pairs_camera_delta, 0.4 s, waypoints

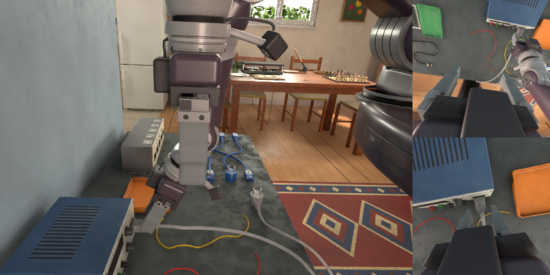R -119 172 579, -49 81 32, -2 -38 92, 44. L -15 20 340, -4 93 37, -1 -37 93, 94. Camera 444, 4 -93 -37

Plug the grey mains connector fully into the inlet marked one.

R: position x=-14 y=+18 z=+5 rotation rx=-0.3 ry=-0.1 rz=+0.3 grip=-4 | L: position x=+0 y=+0 z=+0
